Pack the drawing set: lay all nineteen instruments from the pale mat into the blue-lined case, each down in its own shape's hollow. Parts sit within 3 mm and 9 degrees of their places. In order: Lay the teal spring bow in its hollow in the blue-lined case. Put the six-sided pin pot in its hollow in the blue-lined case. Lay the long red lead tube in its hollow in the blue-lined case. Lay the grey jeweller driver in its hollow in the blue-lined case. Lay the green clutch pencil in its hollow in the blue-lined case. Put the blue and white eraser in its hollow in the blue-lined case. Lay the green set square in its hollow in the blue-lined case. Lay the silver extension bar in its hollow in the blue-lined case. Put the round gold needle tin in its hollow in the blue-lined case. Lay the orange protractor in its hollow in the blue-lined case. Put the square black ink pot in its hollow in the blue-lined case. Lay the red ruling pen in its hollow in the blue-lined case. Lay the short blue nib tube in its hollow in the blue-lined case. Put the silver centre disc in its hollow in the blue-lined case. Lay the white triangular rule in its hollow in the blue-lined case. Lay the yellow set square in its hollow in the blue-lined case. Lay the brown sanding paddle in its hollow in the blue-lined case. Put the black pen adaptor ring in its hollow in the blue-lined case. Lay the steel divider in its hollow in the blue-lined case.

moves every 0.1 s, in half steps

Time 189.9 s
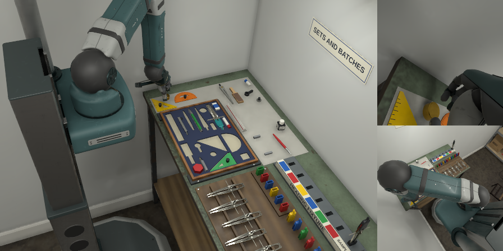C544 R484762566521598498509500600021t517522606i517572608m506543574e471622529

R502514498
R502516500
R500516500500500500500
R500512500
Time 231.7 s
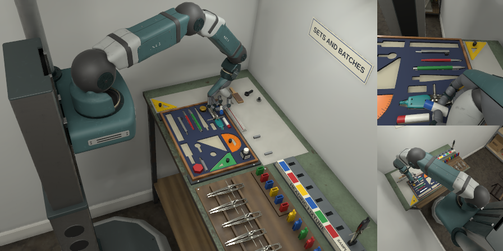C544 R540756533530585457407536507002t518534606i518558608m506544563e504642512

R464504447505444548500
R469508455505454544500
R474514463506462538500
R483522476505476526500
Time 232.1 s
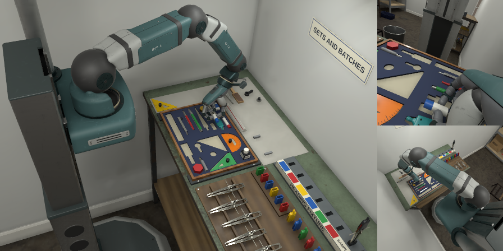C544 R533758524515594469404506473002t518534606i518558608m506544563e506644510

R491528487501488514500
R495520494501496506500
hold
hold
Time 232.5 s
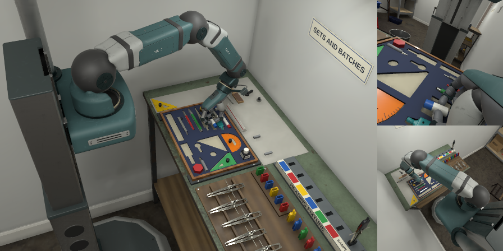C544 R531761522510595471406500467002t518534606i518558608m506544563e506648510

R500500502498502498500
R500500502496506498500
R500502502494508499500
R500502502492508499500
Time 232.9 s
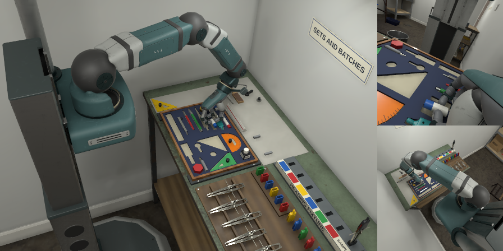C544 R531762522510594468404500470002t518534606i518558608m506544563e506650510

R500500500494506499500
R500502500496506498500
R502506500
R500512500t500505498i501495498
